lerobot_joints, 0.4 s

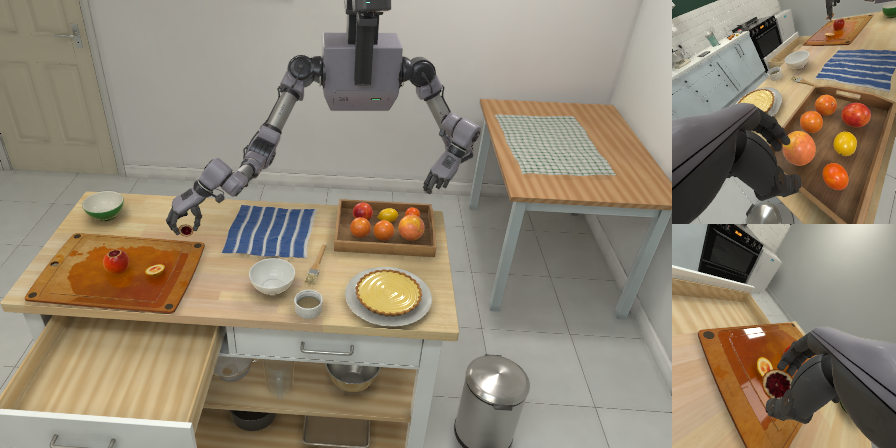R joints 38 26 65 -16 -82 54, 586 -604 318, 0 -11 -99, 36 -93 10, 42, tips 16 17 125, 23 74 126, 5 73 125, -12 41 59, -27 39 54. L joints 11 30 135 63 -108 8, 395 235 359, -25 -13 -96, -77 63 11, 44, tips 15 -17 124, 23 -76 125, 5 -76 125, -11 -40 66, -27 -38 60. Torso joints 574. Base. Camera 2140 -210 1452, -81 5 -58, 5 100 2
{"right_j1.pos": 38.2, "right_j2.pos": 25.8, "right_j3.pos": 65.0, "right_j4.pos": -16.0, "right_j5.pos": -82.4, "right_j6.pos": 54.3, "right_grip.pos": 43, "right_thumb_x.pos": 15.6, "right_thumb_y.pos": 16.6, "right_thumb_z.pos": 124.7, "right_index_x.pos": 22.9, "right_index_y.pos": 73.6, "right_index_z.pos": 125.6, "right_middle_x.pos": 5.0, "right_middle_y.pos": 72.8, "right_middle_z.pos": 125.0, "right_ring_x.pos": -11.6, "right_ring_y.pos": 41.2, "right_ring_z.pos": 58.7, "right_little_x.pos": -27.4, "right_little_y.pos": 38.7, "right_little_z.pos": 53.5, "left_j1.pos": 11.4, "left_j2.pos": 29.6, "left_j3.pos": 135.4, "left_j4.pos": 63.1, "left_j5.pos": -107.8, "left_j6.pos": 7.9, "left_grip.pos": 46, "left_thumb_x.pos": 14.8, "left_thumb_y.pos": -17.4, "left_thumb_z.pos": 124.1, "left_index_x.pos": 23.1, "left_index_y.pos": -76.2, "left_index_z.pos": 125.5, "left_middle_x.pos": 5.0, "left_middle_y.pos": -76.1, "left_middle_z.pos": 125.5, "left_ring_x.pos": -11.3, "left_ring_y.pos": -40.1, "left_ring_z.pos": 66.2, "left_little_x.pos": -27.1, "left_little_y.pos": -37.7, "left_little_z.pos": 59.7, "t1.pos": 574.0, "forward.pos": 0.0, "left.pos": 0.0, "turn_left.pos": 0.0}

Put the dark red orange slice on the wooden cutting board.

{"right_j1.pos": 38.0, "right_j2.pos": 25.6, "right_j3.pos": 65.2, "right_j4.pos": -16.3, "right_j5.pos": -82.6, "right_j6.pos": 54.4, "right_grip.pos": 28, "right_thumb_x.pos": 14.6, "right_thumb_y.pos": 22.6, "right_thumb_z.pos": 123.7, "right_index_x.pos": 23.0, "right_index_y.pos": 70.7, "right_index_z.pos": 124.3, "right_middle_x.pos": 5.0, "right_middle_y.pos": 70.7, "right_middle_z.pos": 124.0, "right_ring_x.pos": -11.4, "right_ring_y.pos": 40.7, "right_ring_z.pos": 59.4, "right_little_x.pos": -27.1, "right_little_y.pos": 38.2, "right_little_z.pos": 54.0, "left_j1.pos": 11.2, "left_j2.pos": 30.6, "left_j3.pos": 135.5, "left_j4.pos": 63.6, "left_j5.pos": -106.9, "left_j6.pos": 8.1, "left_grip.pos": 46, "left_thumb_x.pos": 14.4, "left_thumb_y.pos": -17.1, "left_thumb_z.pos": 124.3, "left_index_x.pos": 23.2, "left_index_y.pos": -76.4, "left_index_z.pos": 125.5, "left_middle_x.pos": 5.0, "left_middle_y.pos": -75.9, "left_middle_z.pos": 125.1, "left_ring_x.pos": -11.3, "left_ring_y.pos": -40.1, "left_ring_z.pos": 65.4, "left_little_x.pos": -26.9, "left_little_y.pos": -37.7, "left_little_z.pos": 58.9, "t1.pos": 574.0, "forward.pos": 5.1, "left.pos": -43.0, "turn_left.pos": -5.1}
